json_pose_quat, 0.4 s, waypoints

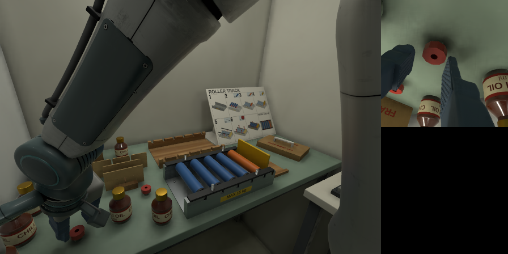R 420 313 31, 37 20 -91, -49 87 0, 38. Base. Camera 60 212 377, 82 -46 -34, -48 -88 3
{"arm": {"position": [0.420, 0.313, 0.031], "rotation": [0.207, -0.248, 0.945, 0.052], "gripper": 0.038}, "base": [0.000, 0.000, 0.000]}

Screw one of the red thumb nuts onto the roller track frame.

{"arm": {"position": [0.421, 0.312, 0.012], "rotation": [0.204, -0.247, 0.946, 0.052]}}
